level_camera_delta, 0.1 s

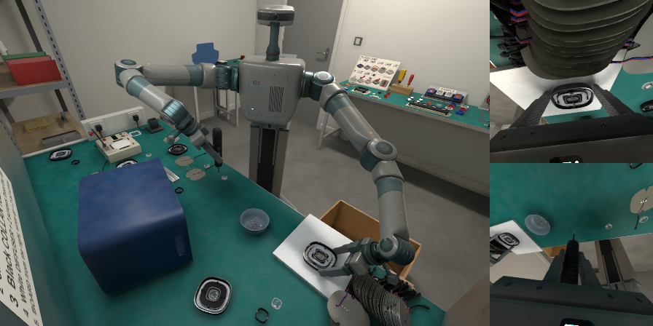R -99 550 830, 52 83 19, -34 0 94, 33. L 330 792 514, -43 82 38, -67 0 -75, 109. Base. Camera 825, 1 57 82, 100 -2 0

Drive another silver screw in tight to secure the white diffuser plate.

R569500451499511499491 L500500500500500500491 B500500500
